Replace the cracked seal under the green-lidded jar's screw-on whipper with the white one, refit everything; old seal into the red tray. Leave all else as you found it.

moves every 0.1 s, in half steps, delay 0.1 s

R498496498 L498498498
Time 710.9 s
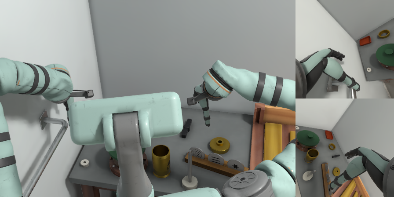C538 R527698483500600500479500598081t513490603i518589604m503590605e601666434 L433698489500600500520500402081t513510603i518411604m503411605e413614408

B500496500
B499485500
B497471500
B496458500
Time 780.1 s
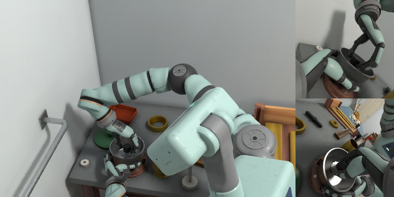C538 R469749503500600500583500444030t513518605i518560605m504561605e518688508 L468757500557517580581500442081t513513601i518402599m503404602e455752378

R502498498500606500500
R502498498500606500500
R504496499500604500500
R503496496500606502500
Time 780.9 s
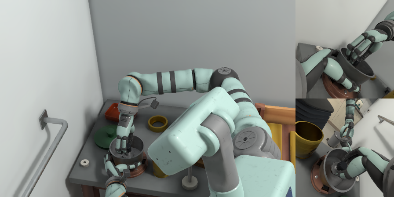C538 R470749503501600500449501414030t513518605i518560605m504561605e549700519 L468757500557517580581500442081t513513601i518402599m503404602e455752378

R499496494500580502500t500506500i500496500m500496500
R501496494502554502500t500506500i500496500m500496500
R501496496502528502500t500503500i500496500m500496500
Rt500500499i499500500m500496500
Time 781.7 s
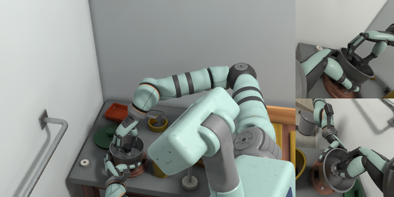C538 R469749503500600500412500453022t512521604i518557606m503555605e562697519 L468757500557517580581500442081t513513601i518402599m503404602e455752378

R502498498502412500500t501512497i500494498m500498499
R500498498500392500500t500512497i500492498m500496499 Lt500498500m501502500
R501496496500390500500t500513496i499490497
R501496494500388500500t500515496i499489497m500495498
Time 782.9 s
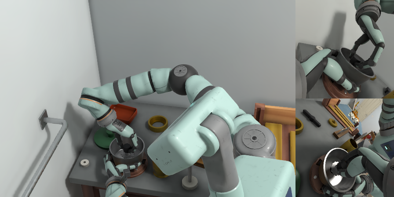C538 R469749503499600499597500478019t512523604i518556605m504555605e515684505 L468757500557517580581500442081t513513601i518402599m504404602e455752378

R502496498502388500500
R502496498504388501500
R502496498504390501500
R502494498502390500500 Lm500501501
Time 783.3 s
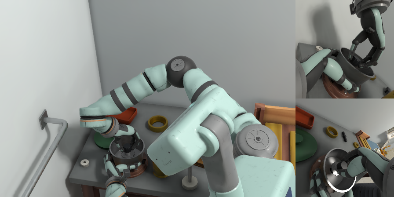C538 R469749503500600500581500558019t511524604i518556605m504555605e516675503 L468757500557517580581500442081t513513601i518402599m504404602e455752378

R502494498500390500500
R500496498500390500500
R500496498500390500500t503517495
R502496498500392500500 Lt501498501
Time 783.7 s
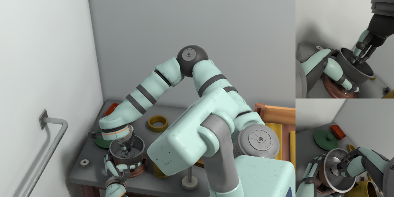C538 R469749503501600500521500598019t511524604i518556605m504556605e523670505 L468757500557517580581500442081t512513601i518402599m504404602e455752378

R502496498500392502500
R502494498500392502500
R502494498500392500500
R502494498500392500500
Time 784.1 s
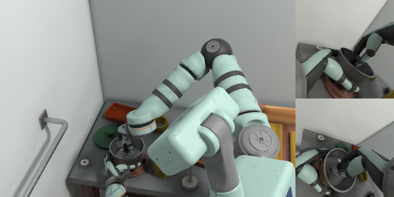C538 R469749503501600501434500575020t511523604i518556605m504555605e545670513 L468757500557517580581500442081t513513601i518402599m504404602e455752378

R500494500498394502500
R500494500498418502500t504517495
R500492500498446502500
R500494500500472502500 Lm499502500
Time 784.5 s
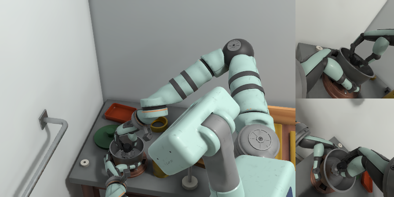C538 R470749503501600501403501525020t511523604i518556605m504555605e556673515 L468757500557517580581500442081t513513601i518402599m504404602e455752378

hold
hold
R502486498 Lt500498501
R502472498
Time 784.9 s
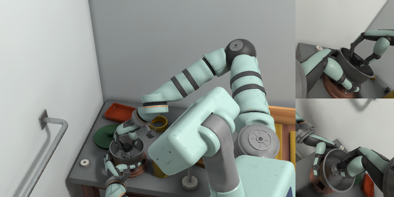C538 R469748503500600501402500518020t512523604i518556605m504555605e558673515 L468757500557517580581500442081t513513601i518402599m503404602e455752378

R502452500500506500500
R505436507500512500500 Lm501501501
R515432526500518500500
R526440550500524500500
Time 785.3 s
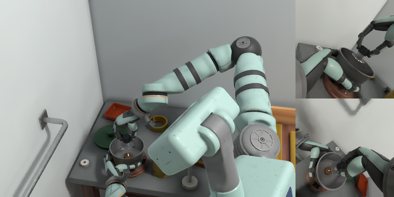C538 R471736506500600500403500526020t512523604i518556605m504555605e564670513 L468757500557517580581500442081t512513601i518402599m503404602e455752378

R537466569500528500500 Lm500502500
R542496582500528500500
R538530578500528500500
R532556563502528498500e501512504
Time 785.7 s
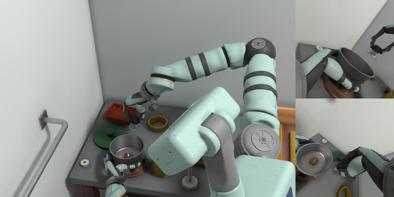C538 R479735523500600499411500545020t512523604i518556605m504555605e572672513 L468757500557517580581500442081t512513601i518402599m503404602e455752378

R521578537502526498500e479508507
R510588515502524500500
R504578501500520500500
R501560496500514500500
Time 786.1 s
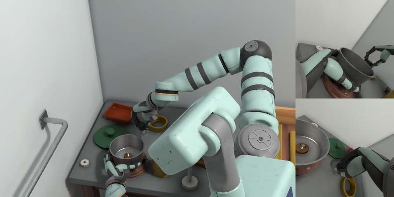C538 R482753529500600500420500561020t512523604i518556605m504555605e567675515 L468757500557517580581500442081t513513601i518402599m503404602e455752378

R501538496
R503522496
R503512496
R501506496t502513497i499491498m500496499
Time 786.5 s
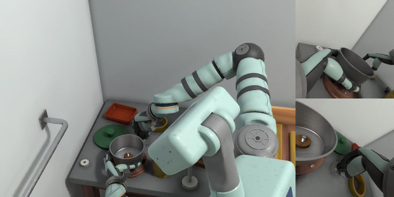C538 R482760529500600500422500563020t512523604i518556605m504555605e565677516 L468757500557517580581500442081t513513601i518402599m503404602e455752378

R501502496t501505499i500497499m500499499
R500500498t500499500i500501500m500501500
Rt500499500i500501500
Rt500498500i500502500m500502500
Rt500498500i500502500m500503500
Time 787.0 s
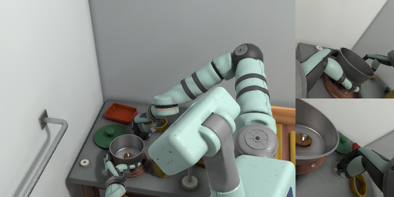C538 R482761529500600500422500563023t512521605i518558605m504557605e564678516 L468757500557517580581500442081t513513601i518402599m503404602e455752378

Rt500494500i500506500m500507500
Ri500505500m500505501
Rt501496500i499503500
R503492496500502500500
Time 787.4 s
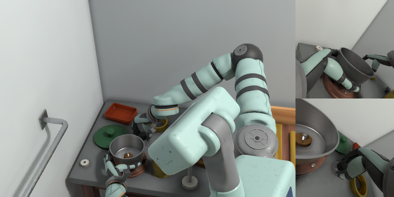C538 R482761529500600500422500563034t512516605i518563605m504563605e564678516 L468757500557517580581500442081t513513601i518402599m503404602e455752378

R503482496500506500500
R500468498500512500500
R500444498500522500500
R501422496500532500500
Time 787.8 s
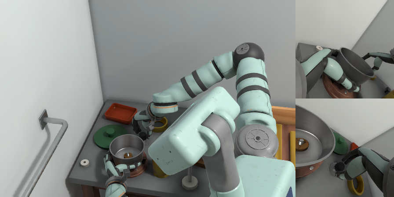C538 R482755529500600500429500570035t513515605i518563605m504563606e565676515 L468757500557517580581500442081t513513601i518402599m503404602e455752378

R501408494502536500500
R496400487502536500500e491464489
R486406468500534498500
R475418444500536498500
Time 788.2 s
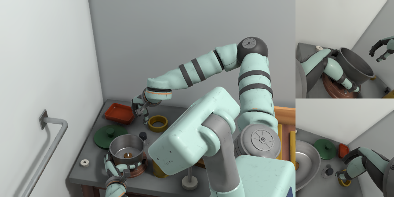C538 R481737527500600500447500585035t513515605i518563605m504563606e566671514 L468757500557517580581500442081t513513601i518402599m503404602e455752378

R466446423500536500500
R459474412500536500500
R460510416500536498500
R469542431500534498500
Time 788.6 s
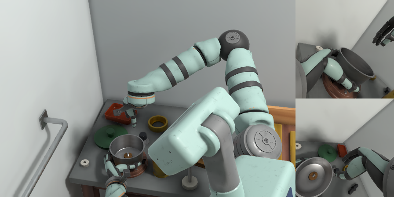C538 R472730509500600500476500597035t513515605i518563605m504563606e545662509 L468757500557517580581500442081t513513601i518402599m503404602e455752378

R481572457500534500500
R494590481500534500500
R499588494500534500500
R501574496500530502500
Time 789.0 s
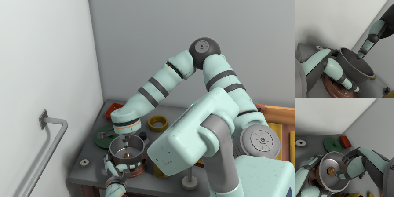C538 R469748503501600500502500600035t513515605i518563605m504563606e528669507 L468757500557517580581500442081t513513601i518402599m503404602e455752378

R503552496500520502500
R502536498500510500500 Lt501498501
R502524498
R502514498
